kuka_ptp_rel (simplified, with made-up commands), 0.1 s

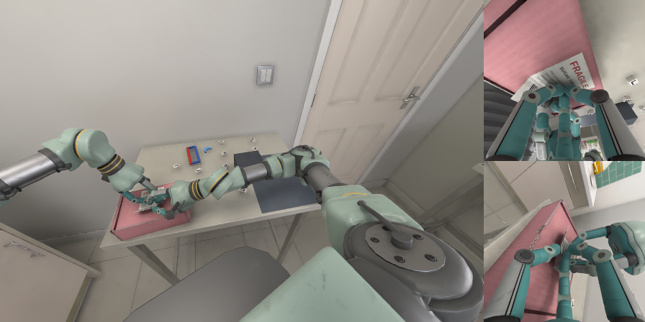R joints 64 39 -83 123 39 -40 103, 494 33 958, 47 78 -41, 79 -16 59, 15, tips 0 -15 147, 14 8 147, -14 8 146. L joints 91 22 -94 78 -98 91 13, 540 38 946, -16 -31 -94, 97 -24 -8, 2, tips 0 9 146, 7 -5 146, -9 -5 147. Torso joints 363. Base. Camera 98 -45 1405, 63 -40 -67, -53 -85 0

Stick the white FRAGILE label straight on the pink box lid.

R: PTP_REL {A1 0.02, A2 -0.02, A3 -0.02, A4 -0.06, A5 0.03, A6 0.04, A7 -0.03}
R: GRIP(15.5)
L: PTP_REL {A1 -0.25, A2 0.06, A3 -0.05, A4 0.05, A5 -0.08, A6 -0.22, A7 0.04}
L: GRIP(3.2)
